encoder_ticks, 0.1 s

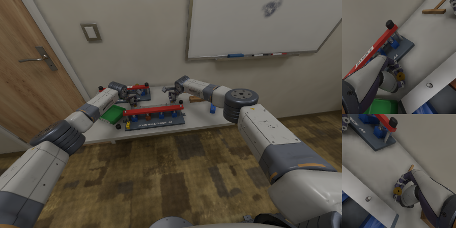R joints 83 15 -99 42 81 -43 22, 788 -133 1, 0 0 -100, 98 20 0, 19, tips 15 30 124, 24 62 125, 6 64 126, -10 43 56, -22 42 51. L joints 73 14 -69 42 56 -53 17, 789 138 -1, 0 0 -100, -98 19 0, 21, tips 15 -29 124, 24 -66 125, 6 -64 124, -11 -43 56, -22 -42 51. Torso joints 558. Base. Head -9 44. Camera 132 -13 518, 71 -12 -69, -16 -99 0
2997,2218,920,2523,2967,1560,2299,19,15,30,124,24,62,125,6,64,126,-10,43,56,-22,42,51,2876,2210,1268,2525,2683,1448,2245,21,15,-29,124,24,-66,125,6,-64,124,-11,-43,56,-22,-42,51,558,0,0,2048,1943,2544

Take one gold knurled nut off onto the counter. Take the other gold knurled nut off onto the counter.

2997,2217,920,2524,2966,1561,2299,20,15,28,124,24,64,125,6,66,126,-11,42,56,-22,42,52,2875,2210,1268,2526,2682,1448,2247,34,15,-21,124,24,-74,125,6,-72,124,-11,-42,57,-21,-41,52,558,0,0,2048,1943,2544
